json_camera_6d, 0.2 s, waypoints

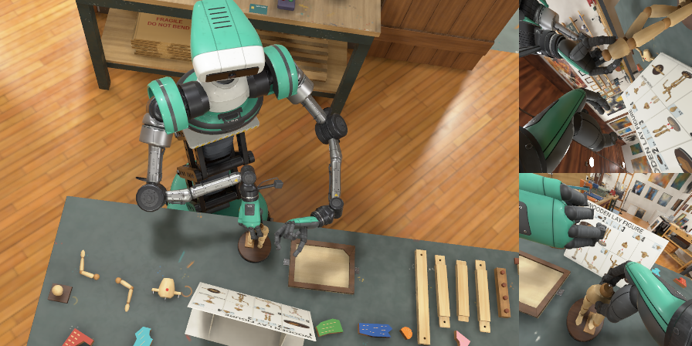R -1 198 1962, 18 53 83, -13 85 -51, 25, tips 16 24 124, 24 64 125, 6 65 124, -10 43 56, -22 42 51. L 94 255 1857, -36 88 -32, 92 39 3, 44, tips 15 -17 124, 24 -76 125, 7 -76 125, -10 -41 66, -22 -39 60. Base. Camera 2926, 11 -43 -90
{"right": {"position": [-0.001, 0.198, 1.962], "rotation": [0.975, 0.010, -0.222, -0.126, 0.849, -0.513], "gripper": 0.025, "thumb": [0.016, 0.024, 0.124], "index": [0.024, 0.064, 0.125], "middle": [0.006, 0.065, 0.124], "ring": [-0.010, 0.043, 0.056], "little": [-0.022, 0.042, 0.051]}, "left": {"position": [0.094, 0.255, 1.857], "rotation": [-0.152, 0.279, 0.948, 0.921, 0.387, 0.033], "gripper": 0.044, "thumb": [0.015, -0.017, 0.124], "index": [0.024, -0.076, 0.125], "middle": [0.007, -0.076, 0.125], "ring": [-0.010, -0.041, 0.066], "little": [-0.022, -0.039, 0.060]}, "base": [0.000, 0.000, 0.000]}

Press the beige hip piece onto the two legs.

{"right": {"position": [-0.001, 0.202, 1.971], "rotation": [0.976, 0.015, -0.216, -0.126, 0.852, -0.508], "gripper": 0.010, "thumb": [0.019, 0.049, 0.116], "index": [0.022, 0.052, 0.121], "middle": [0.006, 0.054, 0.120], "ring": [-0.010, 0.043, 0.056], "little": [-0.021, 0.040, 0.052]}, "left": {"position": [0.094, 0.257, 1.857], "rotation": [-0.150, 0.275, 0.950, 0.920, 0.390, 0.033], "gripper": 0.044, "thumb": [0.015, -0.017, 0.124], "index": [0.024, -0.076, 0.125], "middle": [0.006, -0.077, 0.125], "ring": [-0.010, -0.041, 0.065], "little": [-0.021, -0.039, 0.059]}, "base": [0.000, 0.000, 0.001]}
